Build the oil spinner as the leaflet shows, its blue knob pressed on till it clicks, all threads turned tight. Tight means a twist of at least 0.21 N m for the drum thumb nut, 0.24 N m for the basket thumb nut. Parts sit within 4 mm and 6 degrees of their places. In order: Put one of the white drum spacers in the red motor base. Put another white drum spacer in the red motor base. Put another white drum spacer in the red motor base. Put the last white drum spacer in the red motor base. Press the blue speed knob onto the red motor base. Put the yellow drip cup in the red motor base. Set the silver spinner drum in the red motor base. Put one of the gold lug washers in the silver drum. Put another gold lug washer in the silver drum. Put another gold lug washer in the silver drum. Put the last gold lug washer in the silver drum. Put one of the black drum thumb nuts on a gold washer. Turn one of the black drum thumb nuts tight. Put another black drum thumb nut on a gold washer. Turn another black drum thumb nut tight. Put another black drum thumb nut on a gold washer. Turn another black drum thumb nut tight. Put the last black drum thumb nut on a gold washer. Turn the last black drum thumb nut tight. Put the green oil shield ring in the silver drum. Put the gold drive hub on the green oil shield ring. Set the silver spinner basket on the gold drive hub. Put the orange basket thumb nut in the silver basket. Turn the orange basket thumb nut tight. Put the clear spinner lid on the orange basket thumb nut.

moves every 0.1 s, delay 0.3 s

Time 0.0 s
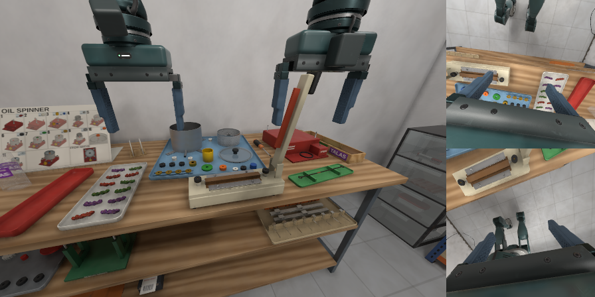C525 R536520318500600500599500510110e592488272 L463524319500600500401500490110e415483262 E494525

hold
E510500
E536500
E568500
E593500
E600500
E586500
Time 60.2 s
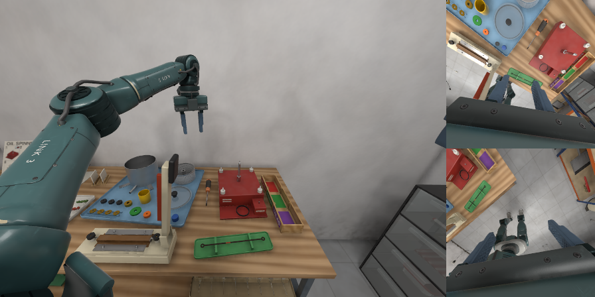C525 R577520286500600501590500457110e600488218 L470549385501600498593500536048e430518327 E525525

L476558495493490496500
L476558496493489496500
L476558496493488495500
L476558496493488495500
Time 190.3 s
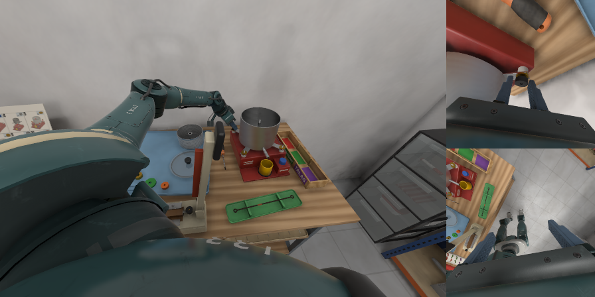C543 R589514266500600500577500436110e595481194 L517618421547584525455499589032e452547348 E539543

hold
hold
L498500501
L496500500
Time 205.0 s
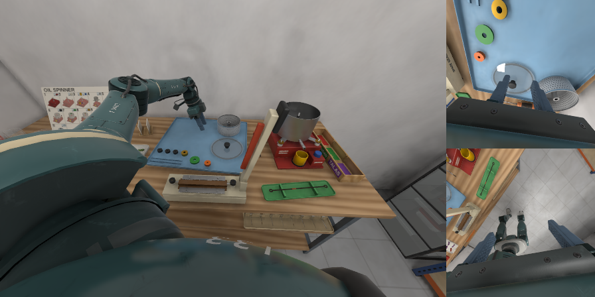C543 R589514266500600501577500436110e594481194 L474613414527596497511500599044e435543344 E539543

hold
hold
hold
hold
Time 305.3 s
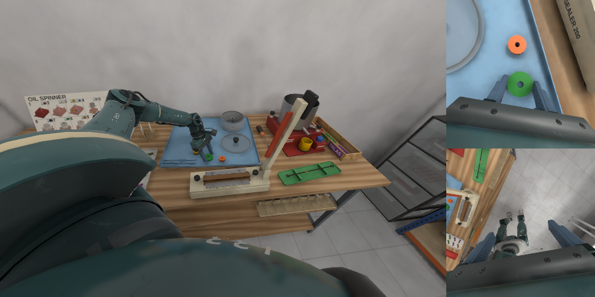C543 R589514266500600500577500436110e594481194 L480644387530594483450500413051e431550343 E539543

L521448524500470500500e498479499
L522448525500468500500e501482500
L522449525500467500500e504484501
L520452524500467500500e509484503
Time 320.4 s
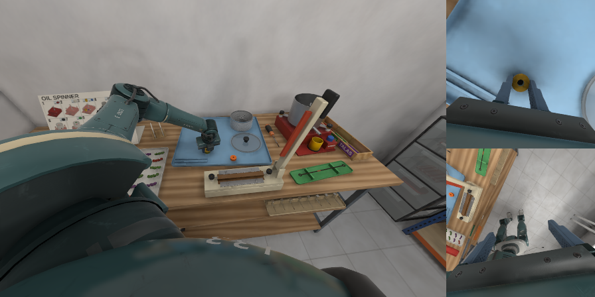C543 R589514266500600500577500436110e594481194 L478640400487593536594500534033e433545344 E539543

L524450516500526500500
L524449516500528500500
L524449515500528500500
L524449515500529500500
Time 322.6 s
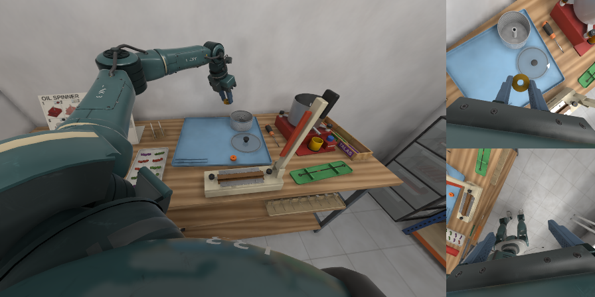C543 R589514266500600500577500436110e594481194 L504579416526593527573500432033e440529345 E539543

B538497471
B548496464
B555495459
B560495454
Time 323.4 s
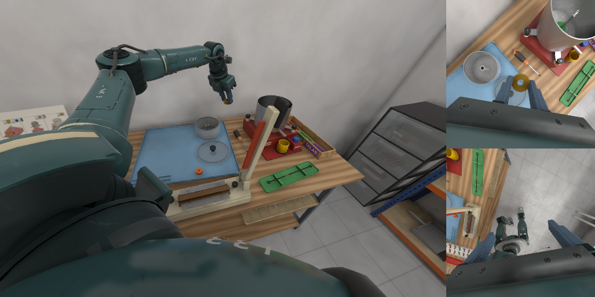C543 R589514266500600501577500436110e593481193 L505579416526593527573500432033e435529342 E539543

B539497470
B528498478
B515499488
hold
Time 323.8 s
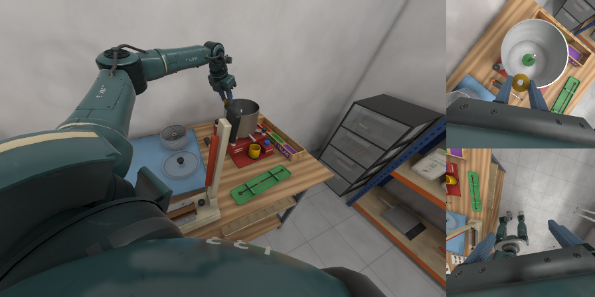C543 R589514266500600500577500436110e593481193 L504579416525593527573500432033e436529343 E539543

hold
hold
hold
hold
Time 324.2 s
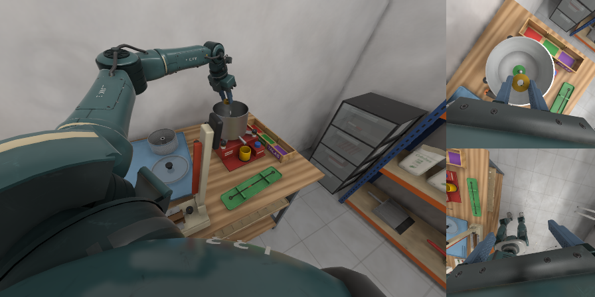C543 R589514266500600500577500436110e594481194 L504579416525593527573500432033e440529346 E539543

L500500500
hold
hold
hold
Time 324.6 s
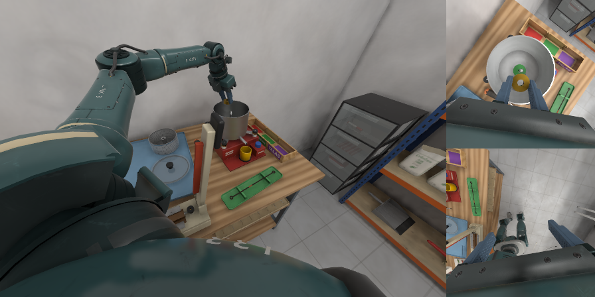C543 R589514266500600500577500436110e594481194 L504579416525593527573500432033e440529345 E539543

L503506500500498500500
L504513500500496500500
L503515500
L502512500
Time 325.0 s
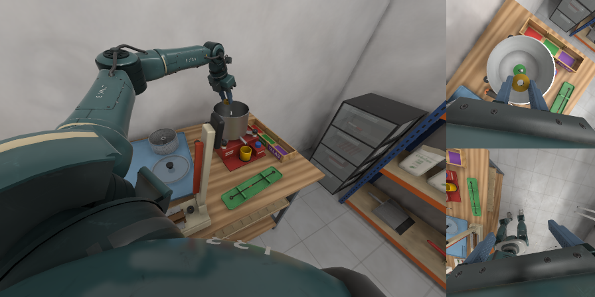C543 R589514266500600500577500436110e594481194 L505580416525593527574500433033e440529346 E539543

L501507499
L500502499
hold
L500500500500499500500
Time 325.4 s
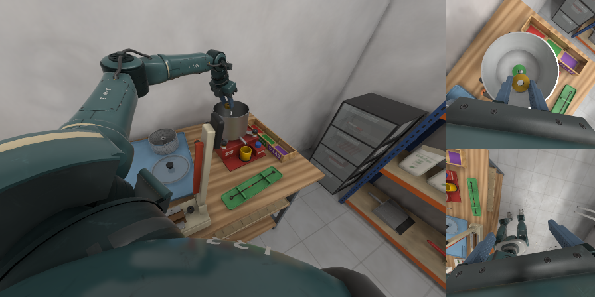C543 R589514266500600500577500436110e594481194 L506585416525593528575500434033e441531346 E539543

hold
L500499500
hold
hold
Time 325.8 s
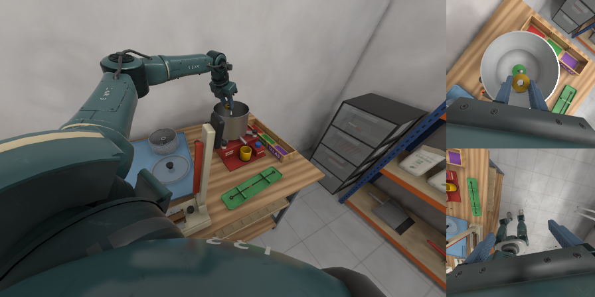C543 R589514266500600500577500436110e594481194 L506586416524593528576500435033e440531346 E539543

hold
L500499500
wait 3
L506504507
L511509513
L510512510501501500500
L505512506
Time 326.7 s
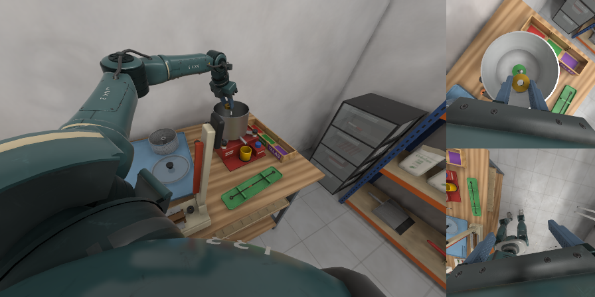C543 R589514266500600500577500436110e594481194 L507586417524593528576500435033e443531347 E539543

L501511503
L501511500
L500511500
L500510500
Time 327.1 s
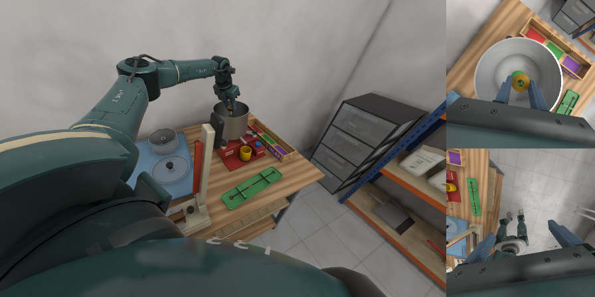C543 R589514266500600500577500436110e594481194 L509591420525593529575500434033e447533347 E539543

L500509500
L500508500
hold
L500501500
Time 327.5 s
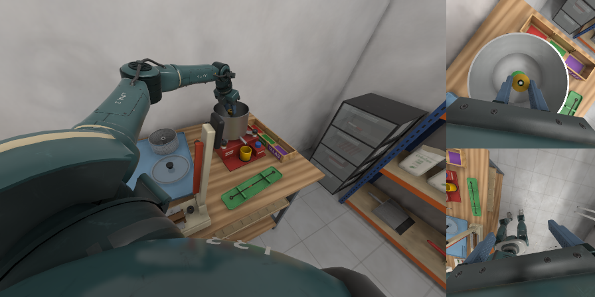C543 R589514266500600500577500436110e594481194 L510596420525593529575500434033e448535348 E539543

hold
hold
L500510500
L499520500
L499524500
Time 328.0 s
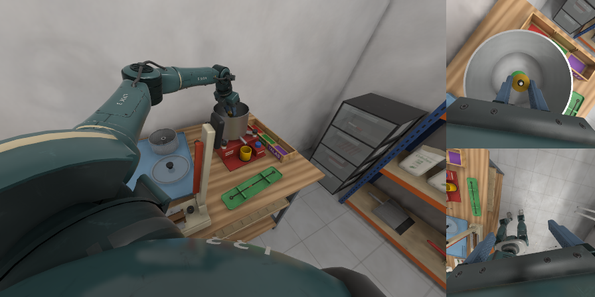C543 R589514266500600500577500436110e594481194 L510597420525593529575500434033e448536348 E539543

L500523500
L500522500
L500519500500500500513
L500511500
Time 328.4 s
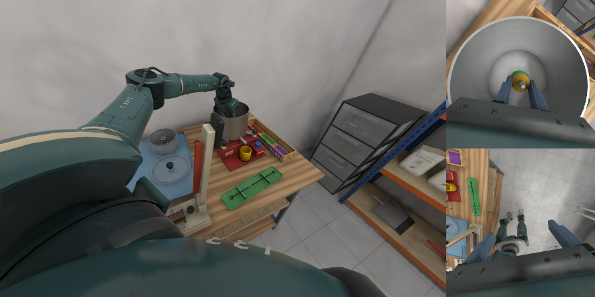C543 R589514266500600500577500436110e594481194 L509606420525593528575500434033e448540348 E539543

hold
hold
L500497500
L500484500
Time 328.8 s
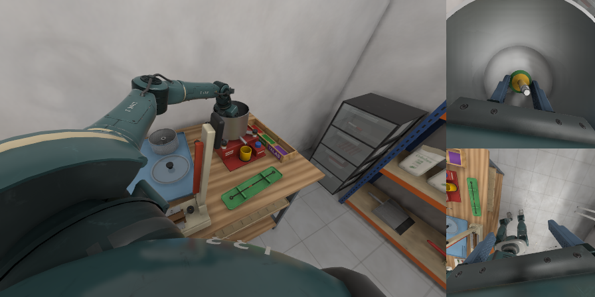C543 R589514266500600500577500436110e594481194 L510613420525593528575500434046e450543348 E539543

L500468500
L500452499
L498443499500498500494e495473499
L485443499500490500500
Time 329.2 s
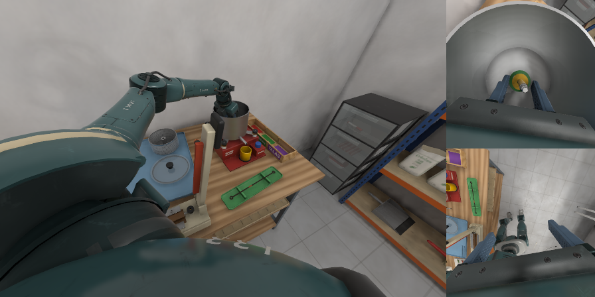C543 R589514266500600500577500436110e594481194 L509605420525593529575500434046e448540348 E539543

L470450498499481500500
L457456497499473500500
L449461495500469500500
L447466495500467500500
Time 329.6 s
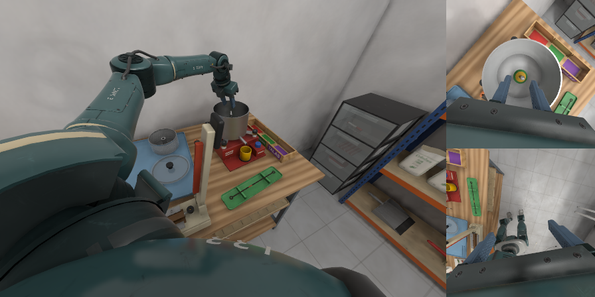C543 R589514266500600500577500436110e594481194 L503581420520593532584500446040e442529346 E539543

L447472495499466500500
L448483495499466500500
L449496494500466501500
L451510494500467501500
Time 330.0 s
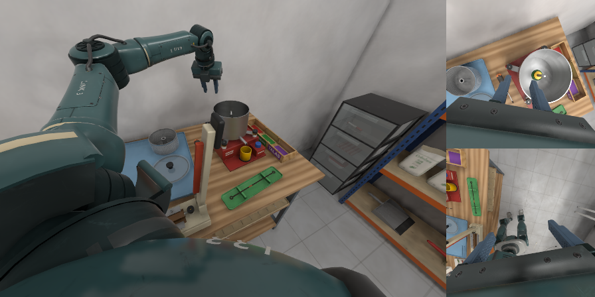C543 R589514266500600500577500436110e594481194 L483567418506592538599499486040e431525342 E539543

L452521494500466500500e484505493
L454534494499466500500e487509495
L456542494500467501500
L458549493500469501500
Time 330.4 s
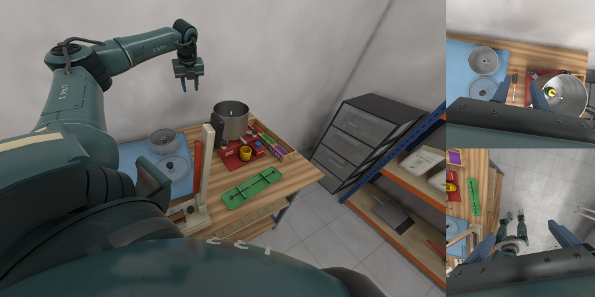C543 R589514266500600500577500436110e594481194 L458569415484593534590499543040e420526338 E539543

L460551493500470500500
L461551493500469500500
L462551493500470500500
L467550494500474500500
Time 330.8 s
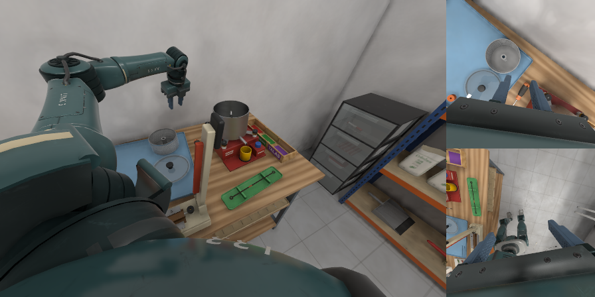C543 R589514266500600500577500436110e594481194 L439589413470593522559500580040e416533336 E539543

L472548495500479500500
L483538498501487500500
L492527500
L498514500
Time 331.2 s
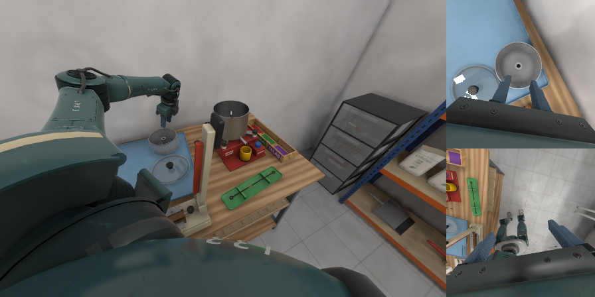C543 R589514266500600500577500436110e594481194 L424612410464593508523500597040e418539338 E539543

L500504500500500500500
hold
hold
L496512502
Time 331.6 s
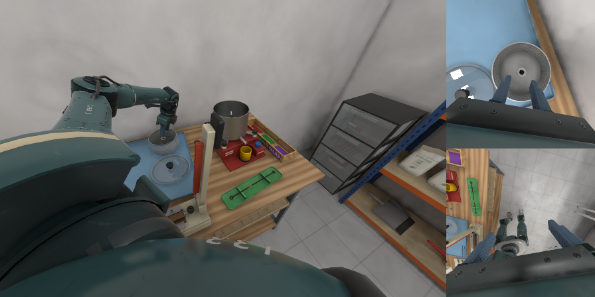C543 R589514266500600500577500436110e594481194 L422620410463593507518499598040e420541339 E539543

L492524504499501500500
L491527504
L491524503
L492520502
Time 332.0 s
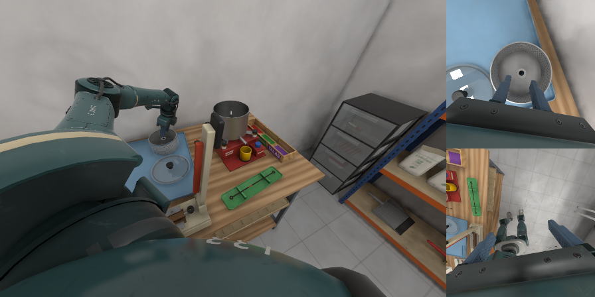C543 R589514266500600500577500436110e594481194 L420625411463593507519500598040e423544341 E539543

L493516501
L496511501
L498506501501500500460
hold
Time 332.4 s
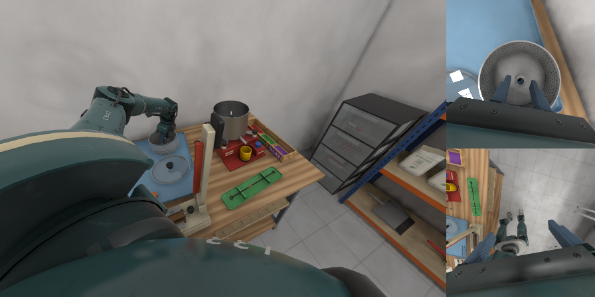C543 R589514266500600500577500436110e594481194 L417634412463593506519501598040e427549342 E539543

L499500500
hold
hold
hold
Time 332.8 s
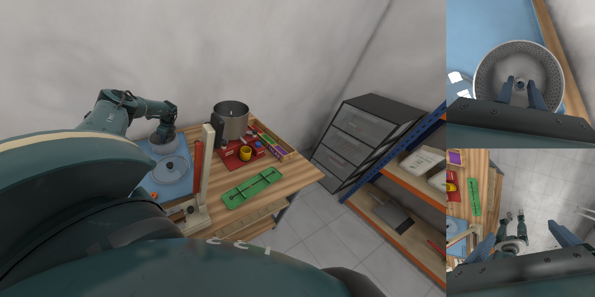C543 R589514266500600500577500436110e594481194 L416636412463593507519500598025e427550342 E539543

L500497500
L500484500
L502468500499502500500
L511454501499509500500
L522447503500516500500
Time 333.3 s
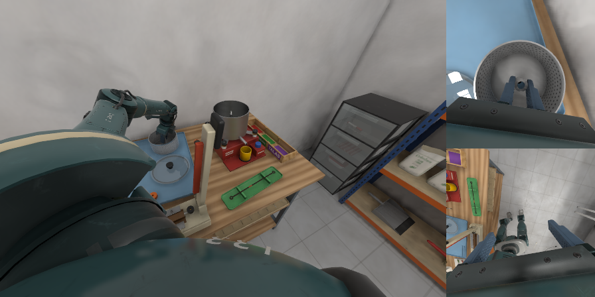C543 R589514266500600500577500436110e594481194 L416634412463593507519500598023e427549342 E539543

L531445505500523500500
L536447505500527500500
L538448506500528500500
L538448506500528500500
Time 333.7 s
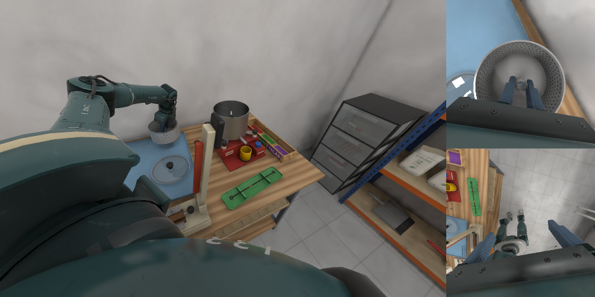C543 R589514266500600500577500436110e594481194 L423614413465593513536500593023e419541338 E539543

L539447506500529500500e502485500
L540448505500530500500
L543451505500530500500
L548455506500532499500
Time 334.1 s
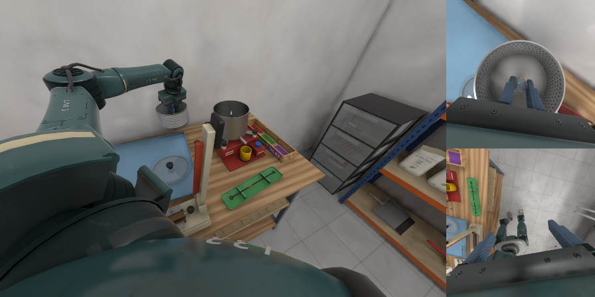C543 R589514266500600500577500436110e594481194 L442587416475593529576500565023e415534336 E539543

L550464506500533500500
L553474505500533500500
L556486505500533500500
L559497505500534500500e528492510
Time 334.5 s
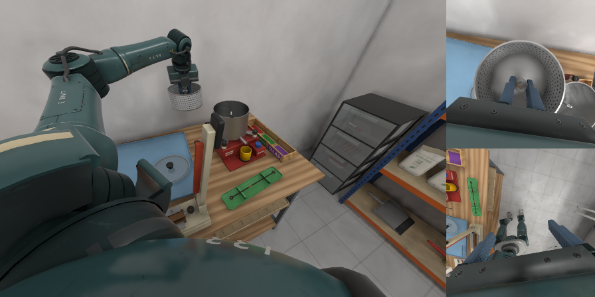C543 R589514266500600500577500436110e594481194 L459570418490593536596500528023e419529337 E539543

L560508505500533500500
L562515505500533499500
L559520504500531499500
L552522503501528500500
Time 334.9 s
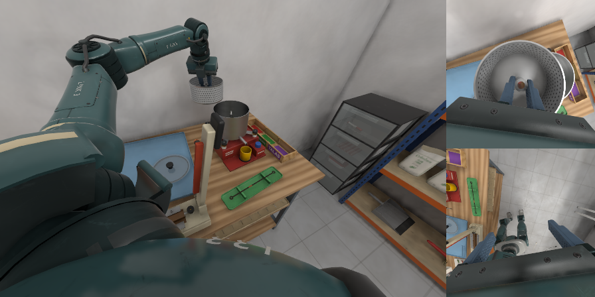C543 R589514266500600500577500436110e594481194 L484565420508593536597501477023e430525342 E539543

L533523502501518500500
L515522501500508500500
L503513500
L499504500
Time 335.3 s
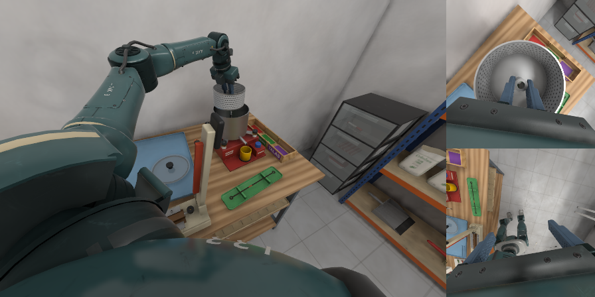C543 R589514266500600500577500436110e594481194 L509576421524593529577500436023e448529347 E539543

hold
hold
L498506499501500499500
L498513498
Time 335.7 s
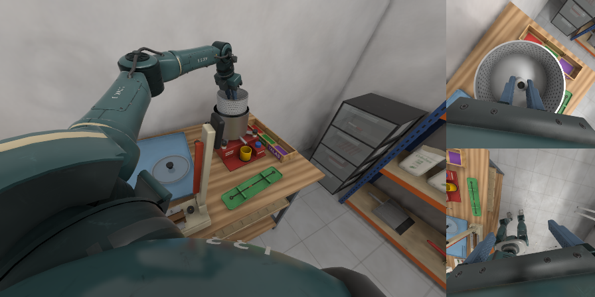C543 R589514266500600500577500436110e594481194 L510579421524593528576500435023e450531347 E539543

L498515498500500499500
L499513499
L500510500
L500507500
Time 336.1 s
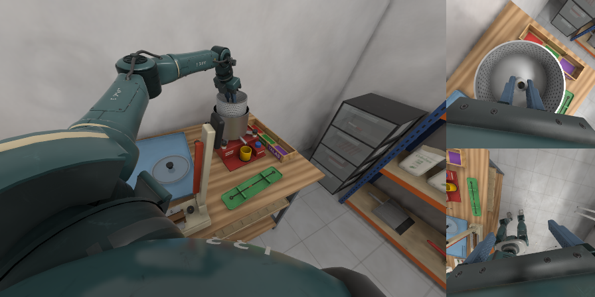C543 R589514266500600500577500436110e594481194 L510584421525592529576500435023e447533347 E539543

L500506500
L500506500
hold
L500500499
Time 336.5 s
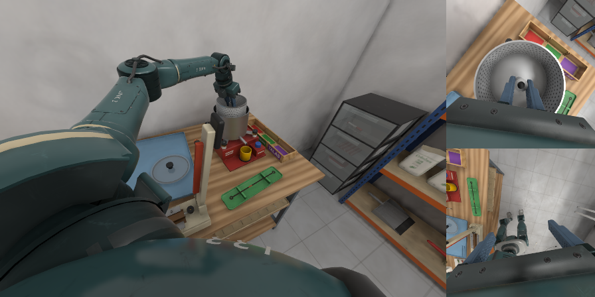C543 R589514266500600500577500436110e594481194 L510588421526592529576499435023e447534347 E539543

hold
hold
L500508500
L500517500
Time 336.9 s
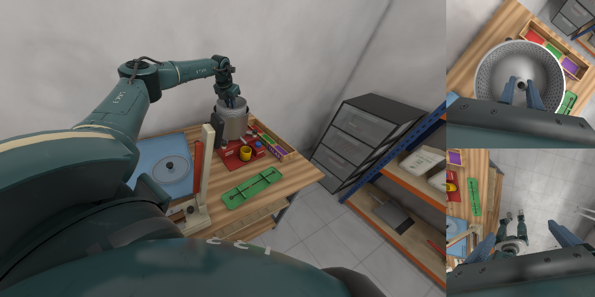C543 R589514266500600500577500436110e594481194 L510589421526592529576499435023e447535347 E539543

L500521500
L500520500
L500518500
L500515500500500500513
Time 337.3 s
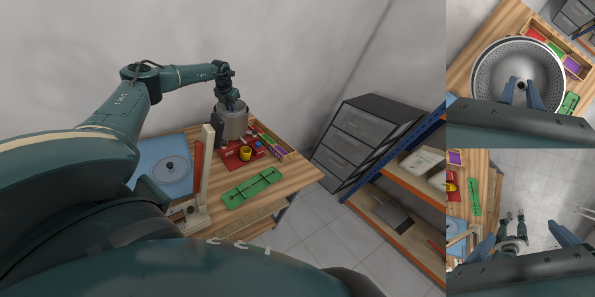C543 R589514266500600500577500436110e594481194 L510594421526592529576499435023e447536348 E539543

L500508499
L500502500
L499500500
L499499500
